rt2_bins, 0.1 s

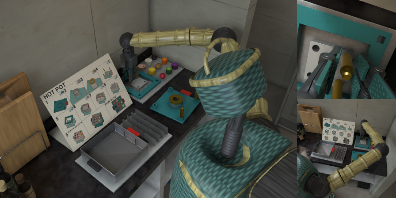R 889 -260 70, 0 -1 -100, 98 21 0, 27. Base. Camera -230 523 1121, 58 -47 -67, -64 -77 -1

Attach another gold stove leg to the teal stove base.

0 128 128 128 128 128 128 255 128 128 128
